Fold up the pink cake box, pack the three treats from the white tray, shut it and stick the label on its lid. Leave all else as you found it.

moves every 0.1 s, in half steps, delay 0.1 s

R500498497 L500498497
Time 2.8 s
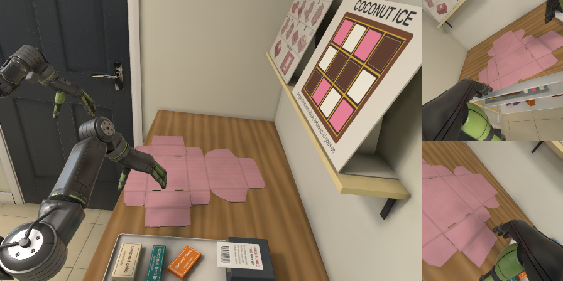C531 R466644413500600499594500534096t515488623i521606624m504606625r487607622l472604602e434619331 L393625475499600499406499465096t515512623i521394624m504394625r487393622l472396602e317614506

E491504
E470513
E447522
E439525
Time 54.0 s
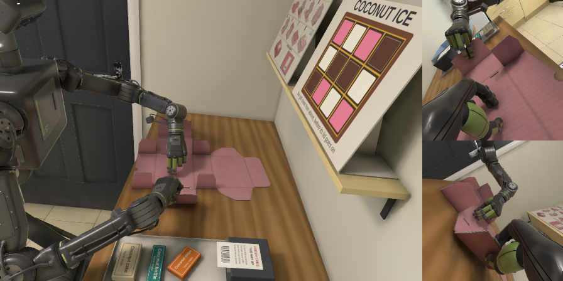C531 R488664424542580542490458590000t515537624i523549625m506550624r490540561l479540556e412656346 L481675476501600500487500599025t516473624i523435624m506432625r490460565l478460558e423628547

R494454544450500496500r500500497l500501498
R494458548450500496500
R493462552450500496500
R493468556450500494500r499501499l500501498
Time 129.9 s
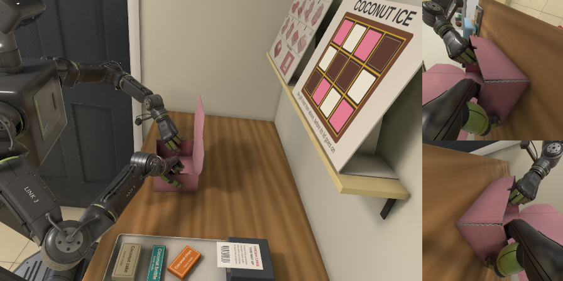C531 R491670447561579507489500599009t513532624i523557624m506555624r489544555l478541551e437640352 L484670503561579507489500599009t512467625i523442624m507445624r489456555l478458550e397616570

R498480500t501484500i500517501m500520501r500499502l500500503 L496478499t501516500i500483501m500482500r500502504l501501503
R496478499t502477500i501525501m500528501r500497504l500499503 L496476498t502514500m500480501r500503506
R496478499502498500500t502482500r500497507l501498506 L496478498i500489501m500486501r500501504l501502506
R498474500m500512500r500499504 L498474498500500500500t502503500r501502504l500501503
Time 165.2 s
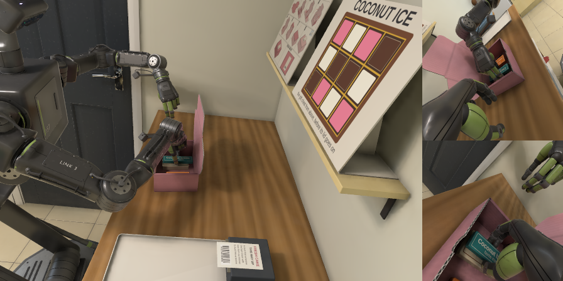C531 R484669484521598503488499599032t516523624i524570625m507570625r490543557l478542551e453633390 L469643531519598507464501593045t515483624i523423626m507423625r490460566l479461559e385602576

hold
hold
hold
R498496498t500504499i500498500m500498500
Rt500499500i500499500m500499500
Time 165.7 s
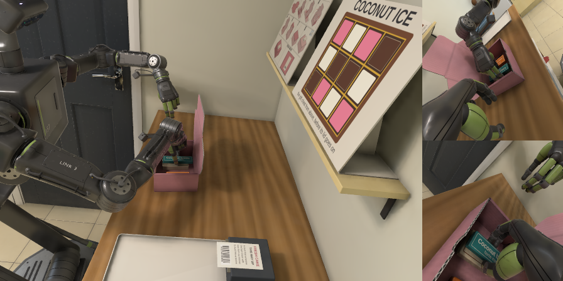C531 R484669484521598503488499599032t516523624i524570625m507570625r490543557l478542551e453633390 L469643531519598507464501593045t515483624i523423626m507423625r490460566l479461559e385602576

R498494498t500498500i500502500m500502500
R498490498t500496500i500504500m500504500
R498474498t500495500i500506500m500506500r500499502l500499501
R498456498i500504500r500498504l500500503
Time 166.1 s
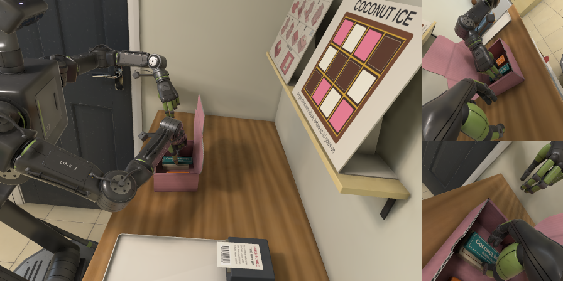C531 R484667484520598503488499599039t516520624i524573625m507573626r490543557l478542551e453632390 L469643531519598507464501593045t515483624i523423626m507423625r490460566l479461559e385602576

R498434498t499498500r500499503l500499504
R498416498r500497504l501497504
R495408493504506502500r500498504l501498505
R494408487510516503500e514462486
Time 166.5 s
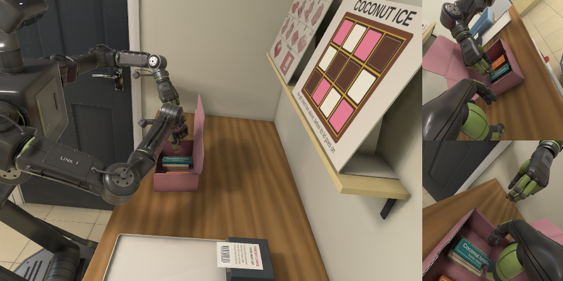C531 R484652484521598504489499599045t515517624i524576625m507577626r490540562l478539556e455627391 L469643531519598507464501593045t515483624i523423626m507423625r490460566l479461559e385602576

R490414481514528504500r500500502
R487416478520536504500l500500501
R485418474523544507500r500501501l500500501
R485422472525548507500r500501501
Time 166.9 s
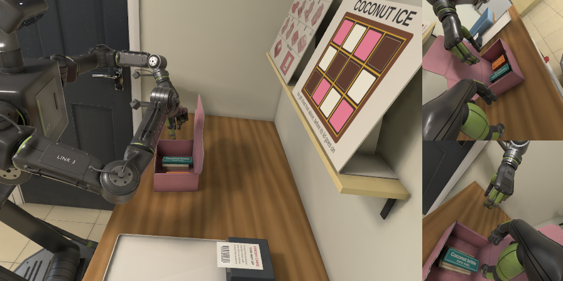C531 R482634480519598511511487598045t515517624i524576625m507577626r490539564l479539559e457621385 L469643531519598507464501593045t515483624i523423626m507423625r490460566l479461559e385602576

R490426470529550508500r500501501
R494428471531552506500
R502432472530552502500r500500501
R509434475530554500500
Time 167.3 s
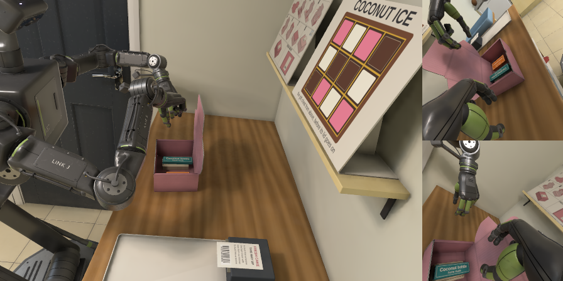C531 R481618475522594525547468582045t515517624i524576625m507577626r490540565l479539559e457621379 L469643531519598507464501593045t515483624i523423626m507423625r490460566l479461559e385602576

R521438478531552496500
R531440480531552492500
R539444481530552490500
R544448483530550486500
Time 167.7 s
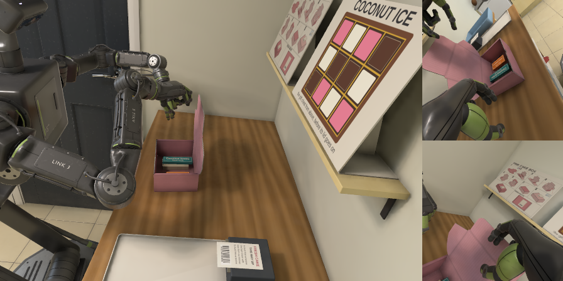C531 R487605471537586534571450549045t515517624i524576625m507577626r490540566l479539559e457620380 L469643531519598507464501593045t515483624i523423626m507423625r490460566l479461559e385602576

R550450484530550484500
R548454486528548485500
R530468490517532490500
hold
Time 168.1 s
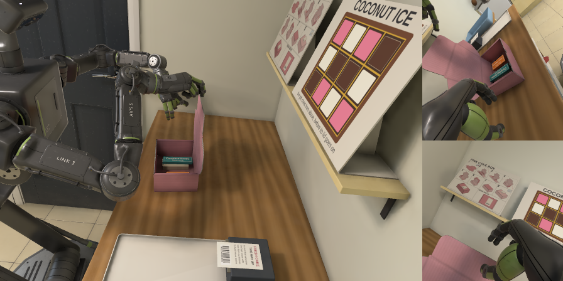C531 R498595469557574534576436511045t515517624i524576625m507577626r490540566l479539559e457621386 L469643531519598507464501593045t515483624i523423626m507423625r490460566l479461559e385602576

hold
hold
hold
hold
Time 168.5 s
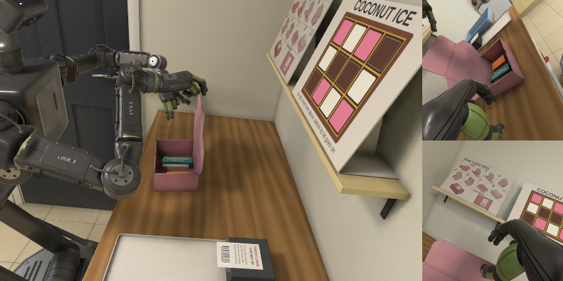C531 R499594468559573534576435509045t515517624i524576625m507577626r490540566l479539559e458620388 L469643531519598507464501593045t515483624i523423626m507423625r490460566l479461559e385602576

R498500498
R498500498
hold
hold
R504508499t500505500i500495500m499494500 L503508458503508488500t500495500i500506500m500505500
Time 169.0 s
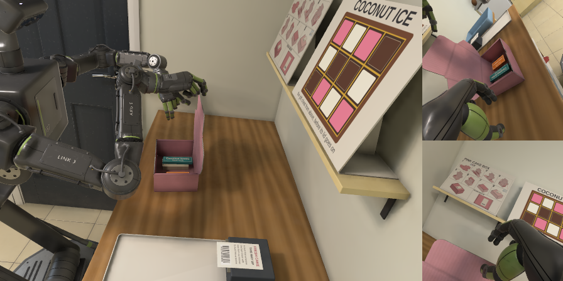C531 R499595468559573534576435509045t515517624i524576625m507577626r490540566l479539559e458620388 L469643531519598507464501593045t515483624i523423626m507423625r490460566l479461559e385602576

R510518501 L506520420507518477500
R514522502t500505500i500495500m500495500 L508526402507524473500t500495500m500505500
R514520500t500504499i500498500m500498499 L508524406507524473500i500503500m500501500e532512490
R512518502t501511498i499495499m500494498r500501498l500500498 L507528416505520474500t501490498i500506498m499505498r500499498l500500499
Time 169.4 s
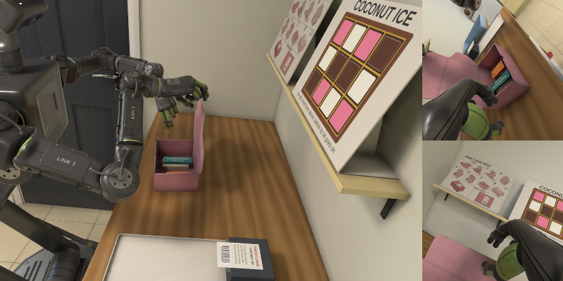C531 R501599469559574533576435509034t515522624i524571625m506571626r490540566l479539559e457623387 L472647516535593508476501597035t515478624i523429626m507428625r490460566l479461559e388604575

R510520501t500502500i500499500m500498500r499500500l501500500 L505532428503516476500t500497499i500502499m500502499r500500499l500501500
R506520501t500507499i499496499m500496499r500500498l500500499 L502540452502512484500t500501500i500498500m500501500l500500501
R504522499t499496501i500502501m500503501r500500501l500500501e497506492 L500544472501508492500m500499501r500500501l500500501
R504522499e497506492 L500548488
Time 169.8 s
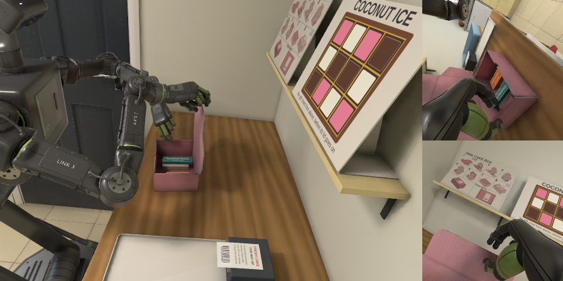C531 R504603469559574533576435509023t515529623i523568625m506567624r490540565l479539559e456625386 L474655503549587506487501599030t515475624i523431625m506430625r490460565l479461559e393608573

R502520498t500495501 L499548494
R500512498 L498530498500500498500
hold
hold
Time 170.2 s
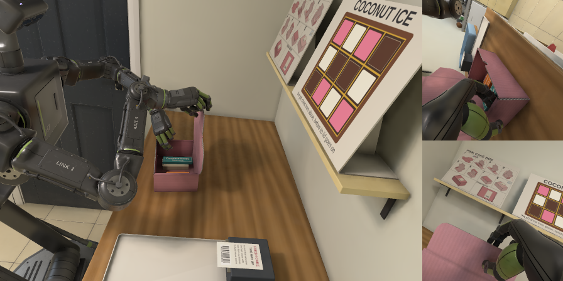C531 R505607470559573534576435509031t515524624i523570626m506570625r490540566l478539559e455627385 L474663502550587505488501599032t515477624i523430625m506430625r490460566l479461560e394611572

hold
L498498498
hold
Rt500506500i500494500m500495500 Lt500496500i500504500m500504500
hold
Rt500506500i500493500m500495500 Lt500496500i500504500m500505500
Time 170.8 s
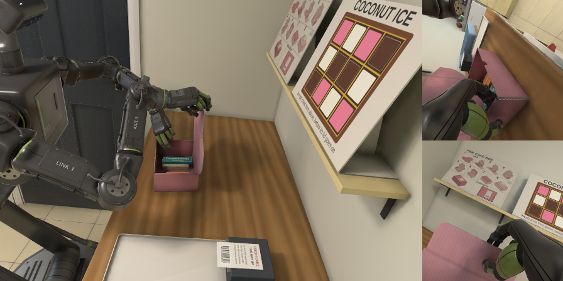C531 R505607470559574533576435509026t515527625i523567626m506568625r490540566l478539559e455627385 L474663502550587505488501599028t515475624i523432625m506432625r490460566l479461560e394611572

Rt500505500i500493500m500495500 Lt500497500i500504500m500505500
Rt500504500i500493500m500495500 Lt500497500i500504500m500505500
Rt500504500i500493500m500495500 Lt500497500i500505500m500505500
Rt500505500i500493499m500495500 Lt500497500i500505500m500505500
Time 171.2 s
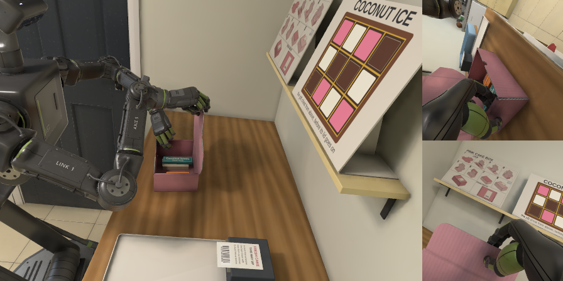C531 R505607470559574533576435509012t515533625i524559626m506561625r490540566l478539559e455627385 L474663502549587505488501599018t515471624i523437625m506438625r490460566l479461560e394611572

Rt500503500i500497499m500495500 Lt500497500i500505500m500505500
Rt500500499m500495500 Lt500497500i500505500m500505500
Rm500494499 Lt500502500i500505500m500505500
Rt500502500m500497500 Li500505500m500505500
